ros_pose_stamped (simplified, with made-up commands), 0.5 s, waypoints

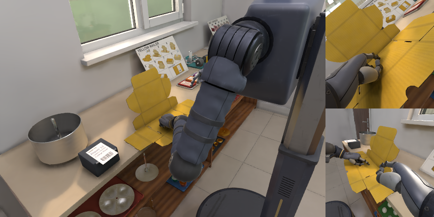R 408 -238 899, -21 55 -81, 80 57 18, 0, tips 33 81 95, 29 113 120, 6 39 69, -10 38 61, -22 37 58. L 451 33 765, 34 -16 -93, -85 38 -37, 0, tips 32 -78 94, 29 -110 121, 5 -40 64, -10 -37 59, -22 -37 54. Base. Camera -120 715 1433, 56 -64 -52, -78 -62 -8
right_pose: {position: {x: 0.4080, y: -0.2384, z: 0.8993}, orientation: {x: -0.413, y: -0.856, z: -0.212, w: 0.226}}
right_gripper: {position: 0.0000}
right_thumb: {thumb_x: 0.0332, thumb_y: 0.0805, thumb_z: 0.0951}
right_index: {index_x: 0.0291, index_y: 0.1130, index_z: 0.1200}
right_middle: {middle_x: 0.0057, middle_y: 0.0392, middle_z: 0.0693}
right_ring: {ring_x: -0.0098, ring_y: 0.0379, ring_z: 0.0612}
right_little: {little_x: -0.0224, little_y: 0.0371, little_z: 0.0577}
left_pose: {position: {x: 0.4509, y: 0.0333, z: 0.7653}, orientation: {x: -0.533, y: 0.824, z: -0.163, w: 0.099}}
left_gripper: {position: 0.0000}
left_thumb: {thumb_x: 0.0325, thumb_y: -0.0781, thumb_z: 0.0944}
left_index: {index_x: 0.0288, index_y: -0.1099, index_z: 0.1210}
left_middle: {middle_x: 0.0054, middle_y: -0.0402, middle_z: 0.0640}
left_ring: {ring_x: -0.0099, ring_y: -0.0374, ring_z: 0.0590}
left_little: {little_x: -0.0220, little_y: -0.0373, little_z: 0.0543}
base: {forward: 0.0000, left: 0.0000, turn_left: 0.000}

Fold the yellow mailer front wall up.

right_pose: {position: {x: 0.3790, y: -0.2170, z: 0.8769}, orientation: {x: -0.442, y: -0.864, z: -0.203, w: 0.132}}
right_thumb: {thumb_x: 0.0320, thumb_y: 0.0786, thumb_z: 0.0951}
right_index: {index_x: 0.0288, index_y: 0.1103, index_z: 0.1213}
right_middle: {middle_x: 0.0056, middle_y: 0.0402, middle_z: 0.0641}
right_ring: {ring_x: -0.0099, ring_y: 0.0378, ring_z: 0.0587}
right_little: {little_x: -0.0220, little_y: 0.0375, little_z: 0.0548}
left_pose: {position: {x: 0.4538, y: 0.0341, z: 0.7843}, orientation: {x: -0.505, y: 0.847, z: -0.143, w: 0.084}}
left_thumb: {thumb_x: 0.0335, thumb_y: -0.0781, thumb_z: 0.0944}
left_index: {index_x: 0.0270, index_y: -0.0846, index_z: 0.1266}
left_middle: {middle_x: 0.0063, middle_y: -0.0394, middle_z: 0.0645}
left_ring: {ring_x: -0.0100, ring_y: -0.0374, ring_z: 0.0592}
left_little: {little_x: -0.0213, little_y: -0.0380, little_z: 0.0540}
